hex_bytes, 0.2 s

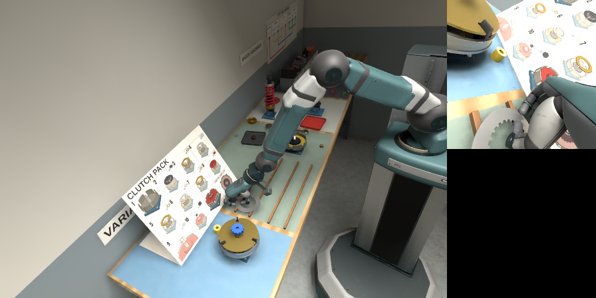R -54 803 727, -5 100 8, -100 -5 -5, 8, tips 18 27 106, 19 57 109, 6 43 74. Base. Camera 809, -8 59 81, 99 13 0

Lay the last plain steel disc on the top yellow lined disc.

800800800800800800FFF80080F8017FF7EB7FC8017FF7DC800800800
